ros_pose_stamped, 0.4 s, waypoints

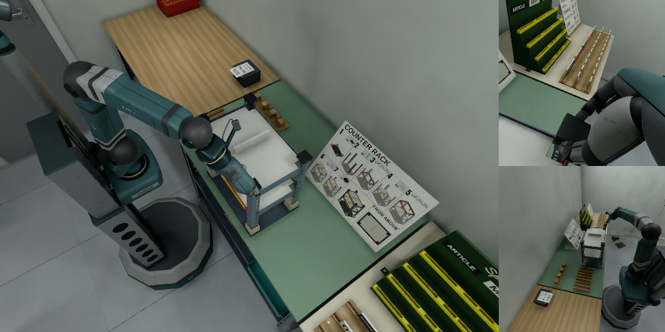R 323 -460 1198, 42 4 -91, -9 -99 -8, 20, tips 15 22 124, 15 68 125, 7 45 63. Base. Camera 89 -775 1908, 31 44 -84, 82 -58 0
pose: {position: {x: 0.3231, y: -0.4605, z: 1.1978}, orientation: {x: -0.975, y: 0.053, z: -0.212, w: 0.031}}
gripper: {position: 0.0198}
thumb: {thumb_x: 0.0152, thumb_y: 0.0217, thumb_z: 0.1241}
index: {index_x: 0.0146, index_y: 0.0678, index_z: 0.1252}
middle: {middle_x: 0.0068, middle_y: 0.0450, middle_z: 0.0626}
base: {forward: 0.0000, left: 0.0000, turn_left: 0.000}

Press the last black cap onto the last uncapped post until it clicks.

pose: {position: {x: 0.3354, y: -0.4496, z: 1.1956}, orientation: {x: -0.972, y: 0.051, z: -0.229, w: 0.029}}
gripper: {position: 0.0041}
thumb: {thumb_x: 0.0155, thumb_y: 0.0305, thumb_z: 0.1224}
index: {index_x: 0.0156, index_y: 0.0595, index_z: 0.1233}
middle: {middle_x: 0.0069, middle_y: 0.0443, middle_z: 0.0627}
